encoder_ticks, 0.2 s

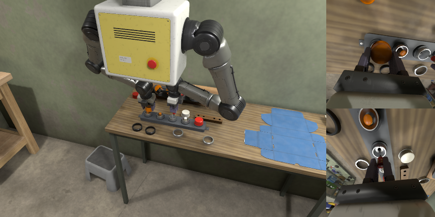R joints 11 26 -70 119 19 -97 -14, 217 -61 99, 0 0 -100, 100 -5 0, 16. L joints 34 32 -107 123 10 -87 104, 206 93 91, 25 0 -97, 0 -100 0, 47. Torso joints 595. Base. Camera -797 -351 914, 75 26 -61, 32 -95 -1
2170,2343,1250,3397,2263,943,1891,16,2438,2413,832,3445,2162,1060,3231,47,595,0,0,2048

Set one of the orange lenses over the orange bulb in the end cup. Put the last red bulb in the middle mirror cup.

2170,2334,1246,3394,2260,939,1891,10,2432,2428,827,3451,2150,1066,3231,43,595,0,0,2048
